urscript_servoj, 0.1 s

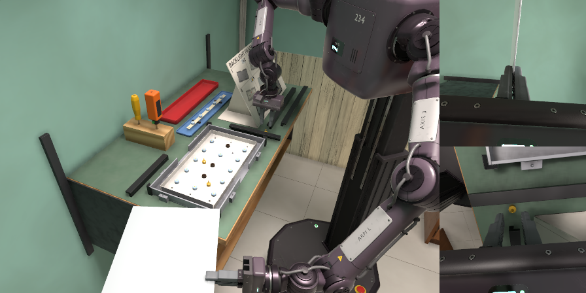R joints 73 78 -120 134 -55 -33 90, 228 -265 57, 0 0 -100, 73 -68 0, 26. L joints 36 42 -96 47 59 14 -1, 627 335 69, 94 -34 0, 0 0 100, 1. Torso joints 867. Base. Camera 723 747 755, -23 -77 -59, -96 29 -1
servoj([1.2786, 1.3590, -2.0860, 2.3428, -0.9671, -0.5747, 1.5657]) # right
rq_move(195) # right
servoj([0.6212, 0.7409, -1.6809, 0.8125, 1.0257, 0.2395, -0.0160]) # left
rq_move(252) # left
set_torso([0.867])
set_base([0.000, 0.000, 0.0000])

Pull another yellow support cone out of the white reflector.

servoj([1.3371, 1.3236, -2.0177, 2.3618, -1.0924, -0.5042, 1.7282]) # right
servoj([0.6169, 0.7318, -1.6751, 0.7977, 1.0335, 0.2453, -0.0110]) # left
rq_move(255) # left
